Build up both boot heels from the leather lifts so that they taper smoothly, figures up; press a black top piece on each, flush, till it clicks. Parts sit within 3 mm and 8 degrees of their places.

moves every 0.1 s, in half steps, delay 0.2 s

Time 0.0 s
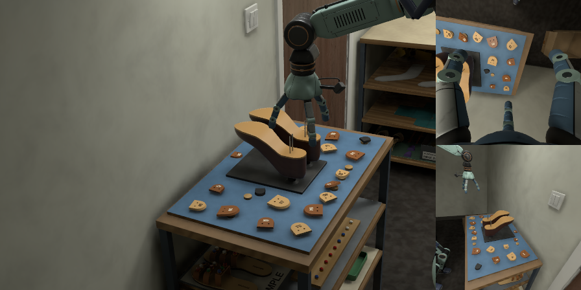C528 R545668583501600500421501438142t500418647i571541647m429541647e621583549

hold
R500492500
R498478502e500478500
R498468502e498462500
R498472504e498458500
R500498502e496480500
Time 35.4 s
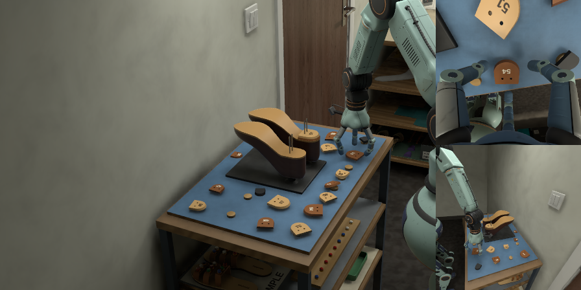C528 R600741678500600499596500528076t500454647i540523647m461523646e610604635

R500508500t500512500i490494500m510494500
Rt500512500i490494500m510494500
Rt500502499i498499499m501499500
Rt500506498i493496498m506496498
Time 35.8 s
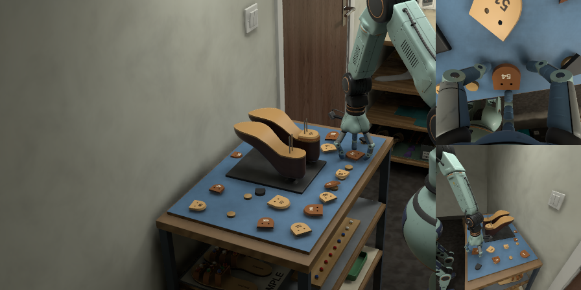C528 R600744678500600499596500528065t500460647i536520647m465521646e610606636

Rt500510498i488493497m512493497
Rt500513497i485492496m515491496
hold
hold
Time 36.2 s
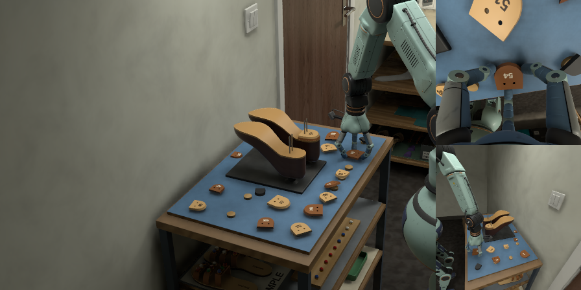C528 R600744678500600499596500528050t500468646i529516646m471517646e610606636

Ri488493496
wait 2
R500498500
R500486500
R500466500500498500500
R498426500500490500500
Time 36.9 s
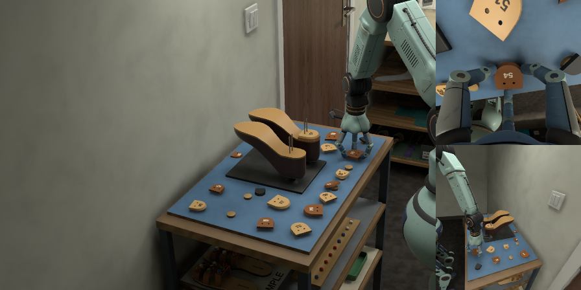C528 R600743678500600499596500528049t500468646i528516646m471516646e610605636

R498390498500476500500
R492372496500452500500
R486368494498428498500
R478378495498416498500
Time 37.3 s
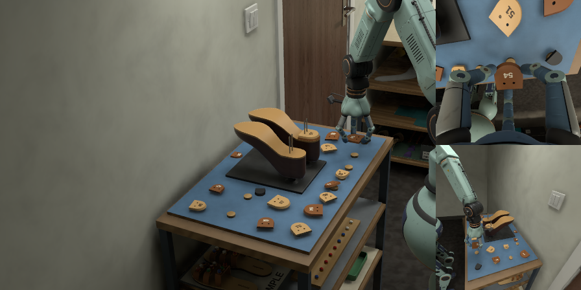C528 R599721678500600500589500546049t500468646i528516646m471516646e614593623

R470396493498410500500
R462434491498408500500
R456470487498408498500
R452492487498408500500
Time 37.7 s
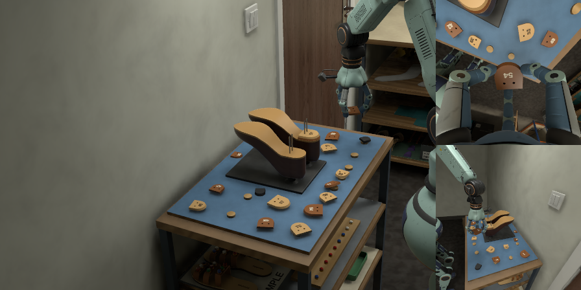C528 R594701677500600499550500586049t500468646i528516646m471516646e616585613

R450498487498410500500
R452500485498410500500
R450500485498408500500
R452502487498410502500
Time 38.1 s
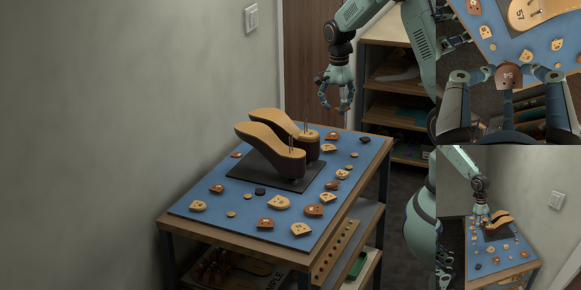C528 R584699674502600499484502599048t500468646i528516646m471516646e613585610

R452502487498410502500
R452500485498412500500
R454498485498412500500
R456500487498410502500
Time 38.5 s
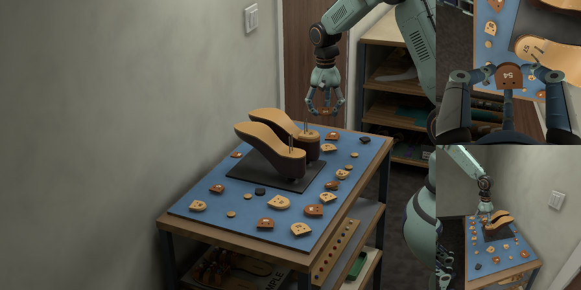C528 R572699670502600498420503560048t500468646i528516646m471516646e607587610

R460500489498408502500
R468500491498408502500
R474500493496412500500
R482500495498424500500
